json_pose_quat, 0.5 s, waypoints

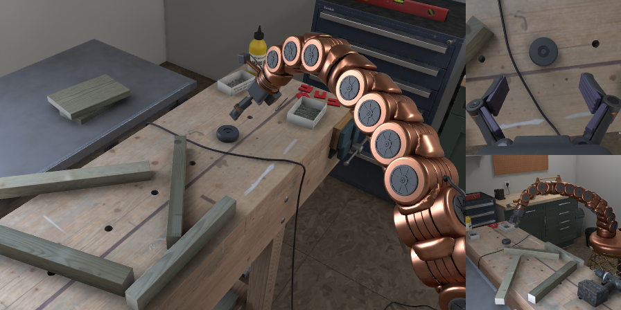R 792 192 126, 43 26 -86, 51 -86 0, 96. Camera -189 603 811, 73 -28 -62, -33 -94 5
{"arm": {"position": [0.792, 0.192, 0.126], "rotation": [0.069, -0.931, -0.255, -0.252], "gripper": 0.096}}

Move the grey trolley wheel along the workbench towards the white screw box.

{"done": true}
